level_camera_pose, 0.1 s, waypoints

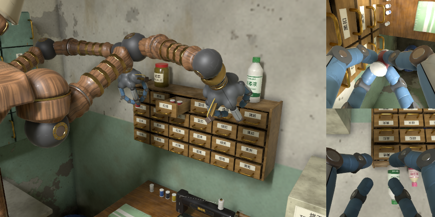R 245 316 990, 44 65 62, -30 -54 78, 44, tips 0 -32 179, 32 0 179, 0 32 179, -32 0 179. L -130 430 1472, 23 92 32, 19 28 -94, 20, tips 0 19 178, 20 0 177, 0 -21 178, -20 0 178. Camera 1125, 0 31 95, 100 -1 0
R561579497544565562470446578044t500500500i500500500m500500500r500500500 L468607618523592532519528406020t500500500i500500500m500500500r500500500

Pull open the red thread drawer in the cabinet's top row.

R573579483543568559472448581044m500501499r499500499 L476592614523592533519529406006t500472480i466495477m498537474r539506469
